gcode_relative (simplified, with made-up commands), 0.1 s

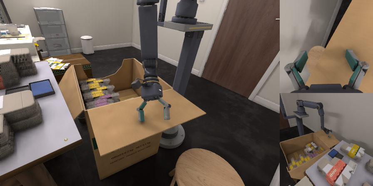R 527 278 708, 37 65 -67, 40 -76 -52, 96. Camera 790 509 1059, -52 -64 -56, -80 59 7

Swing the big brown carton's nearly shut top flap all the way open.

G91 G1 X-2.0 Y-5.4 Z-23.9 A-1.6 B0.3 C-0.7 S96.0
